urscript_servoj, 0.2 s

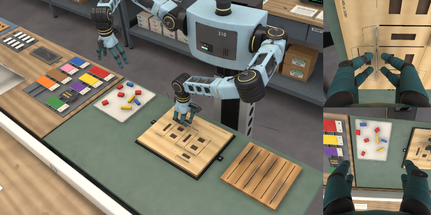R joints 3 114 10 114 -63 91 115, 379 -378 295, 0 0 -100, 0 100 0, 112, tips 19 -66 131, 19 66 131, -19 66 131, -19 -66 131. L joints 90 11 -109 106 -96 71 91, 345 -30 49, 0 -1 -100, 100 -8 0, 16, tips 18 16 130, 19 -16 131, -19 -16 131, -19 16 131. Torso joints 771. Base. Camera 1202 594 1124, -55 -48 -68, -58 81 -10
servoj([0.0540, 1.9905, 0.1668, 1.9855, -1.0978, 1.5934, 2.0151]) # right
rq_move(0) # right
set_thumb([0.019, -0.066, 0.131]) # right
set_index([0.019, 0.066, 0.131]) # right
set_middle([-0.019, 0.066, 0.131]) # right
set_ring([-0.019, -0.066, 0.131]) # right
servoj([1.5695, 0.1924, -1.9099, 1.8500, -1.6746, 1.2338, 1.5943]) # left
rq_move(218) # left
set_thumb([0.018, 0.016, 0.130]) # left
set_index([0.019, -0.016, 0.131]) # left
set_middle([-0.019, -0.016, 0.131]) # left
set_ring([-0.019, 0.016, 0.131]) # left
set_torso([0.771])
set_base([0.000, 0.000, 0.0000])

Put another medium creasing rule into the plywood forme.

servoj([0.0531, 1.9911, 0.1675, 1.9852, -1.0974, 1.5932, 2.0151]) # right
servoj([1.5850, 0.1787, -1.9150, 1.8360, -1.7035, 1.2400, 1.6037]) # left
set_thumb([0.018, 0.016, 0.131]) # left
set_index([0.019, -0.017, 0.131]) # left
